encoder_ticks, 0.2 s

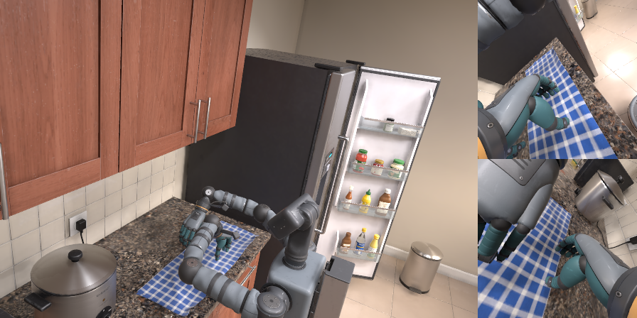R joints 95 35 -84 54 122 -85 -67, 529 -157 978, 0 0 -100, 3 100 0, 62, tips 15 8 125, 21 86 125, 4 85 125, -13 86 122, -28 88 109. L joints 95 5 -83 83 102 -62 -13, 389 -158 978, 0 0 -100, 0 100 0, 62, tips 15 -8 124, 21 -86 125, 4 -86 125, -13 -86 121, -27 -88 109. Torso joints 672. Camera -118 1004 1886, 37 -86 -35, -89 -43 14
3128,2447,1095,2665,3435,1077,1281,62,15,8,125,21,86,125,4,85,125,-13,86,122,-28,88,109,3128,2109,1105,2997,3204,1344,1900,62,15,-8,124,21,-86,125,4,-86,125,-13,-86,121,-27,-88,109,672

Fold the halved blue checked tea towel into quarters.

3107,2462,1080,2691,3438,1110,1278,63,15,8,125,21,86,125,4,85,125,-13,85,123,-28,88,109,3103,2112,1089,3007,3185,1364,1894,63,15,-8,124,21,-86,125,4,-86,125,-13,-86,121,-27,-89,109,673
